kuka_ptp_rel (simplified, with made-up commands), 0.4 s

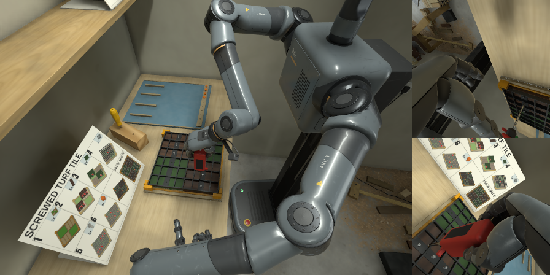R joints 107 15 -100 106 69 -86 115, 450 131 1115, -3 -25 -97, 100 -5 -2, 34, tips 23 20 123, 26 72 125, 6 70 124, -14 43 57. L joints 52 66 -68 55 135 -106 114, 486 368 1037, -3 -97 -24, 76 -18 63, 94, tips 17 8 123, 29 -101 125, 6 -103 125, -13 -40 67. Torso joints 827. Base. Camera 448 561 1726, -3 -63 -77, -100 5 0

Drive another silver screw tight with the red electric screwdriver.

R: PTP_REL {A1 -0.82, A2 1.04, A3 0.76, A4 -0.11, A5 6.82, A6 -5.85, A7 9.77}
R: GRIP(19.5)
R: SET_thumb({thumb_x -1.4, thumb_y 0.0, thumb_z 0.0})
L: PTP_REL {A1 -0.05, A2 -0.03, A3 -0.01, A4 0.00, A5 -0.02, A6 0.07, A7 -0.04}
L: GRIP(93.9)
